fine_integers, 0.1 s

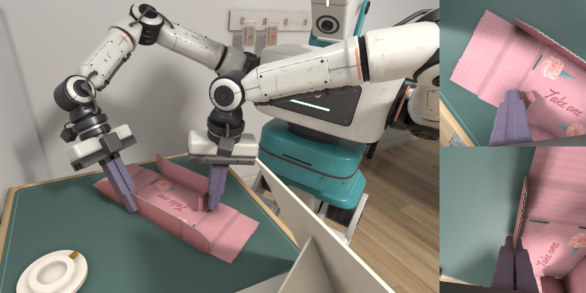R 506 -217 22, -4 53 -84, -100 -7 0, 1. L 396 -84 31, 1 -8 -100, 69 -72 6, 0. Base. Camera 779 184 433, -72 -49 -49, -59 80 6
50623,-21741,2152,-19755,18389,5740,103,39572,-8374,3137,28462,11400,-289,0,0,0,0

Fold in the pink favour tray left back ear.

50498,-21681,1853,-19768,18449,5758,9,39473,-6854,7246,28216,10821,746,0,-7,-2,0
